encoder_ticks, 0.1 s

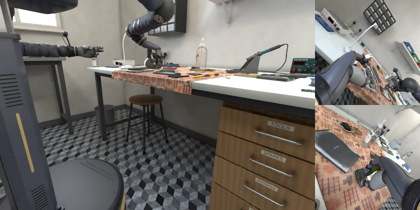R joints 57 21 -82 88 21 -110 121, 557 -156 818, 9 -13 -99, 50 -85 15, 22, tips 15 28 124, 23 66 125, 7 66 126, -10 40 66, -22 39 59. L joints -17 27 7 103 120 -36 -3, 470 229 905, 29 -96 0, -96 -29 0, 35, tips 15 -22 124, 24 -72 125, 6 -72 125, -10 -40 66, -22 -39 59. Torso joints 704. Base. Camera -283 -670 856, 82 49 -29, 52 -86 0
2696,2286,1116,3045,2286,796,3423,22,15,28,124,23,66,125,7,66,126,-10,40,66,-22,39,59,1860,2350,2127,3222,3411,1636,2013,35,15,-22,124,24,-72,125,6,-72,125,-10,-40,66,-22,-39,59,704,0,0,2048

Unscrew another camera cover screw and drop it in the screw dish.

2693,2285,1115,3036,2287,804,3421,23,15,28,124,23,66,125,7,66,126,-10,40,66,-21,39,58,1861,2351,2125,3221,3410,1637,2015,35,16,-22,124,24,-71,125,6,-72,125,-10,-40,66,-21,-39,59,703,0,0,2048
